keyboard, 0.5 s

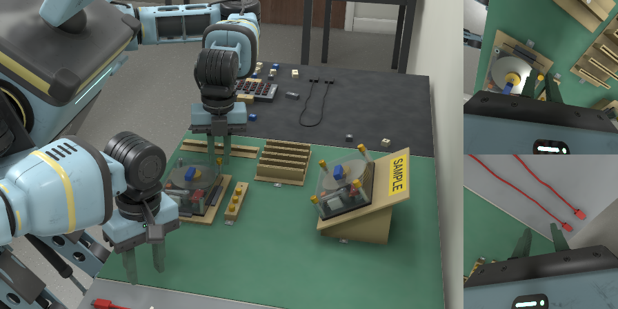R -142 693 798, 0 100 0, -81 0 -59, 39. L -29 702 1163, 0 100 0, 100 0 6, 20. Base. Camera 765, 0 51 86, 100 0 0

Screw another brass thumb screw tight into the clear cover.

L> d6 r23 s11 q25 z3
